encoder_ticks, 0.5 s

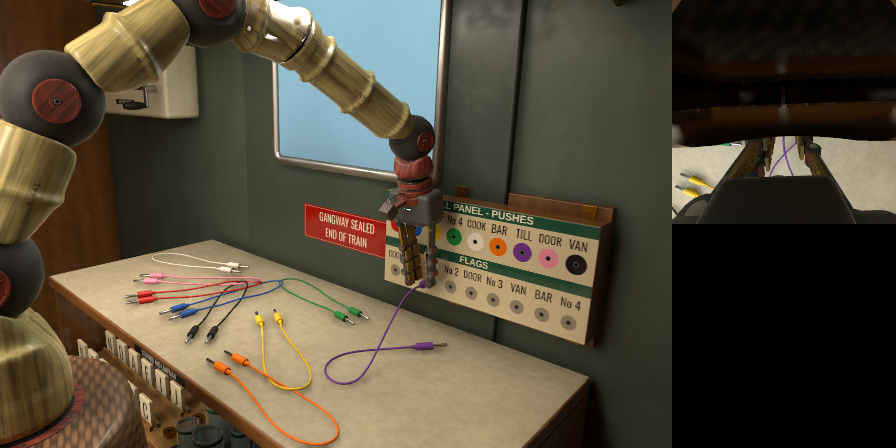R joints -6 25 21 77 4 46 -16, 739 89 129, 18 6 -98, 34 -94 0, 28. Torso joints 188. Base. Camera 156 -710 486, 43 87 -25, 90 -44 1
1979,2336,2286,2921,2089,2571,1866,28,188,0,0,2048

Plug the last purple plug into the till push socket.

1992,2264,2301,2989,2045,2546,2065,28,188,0,0,2048
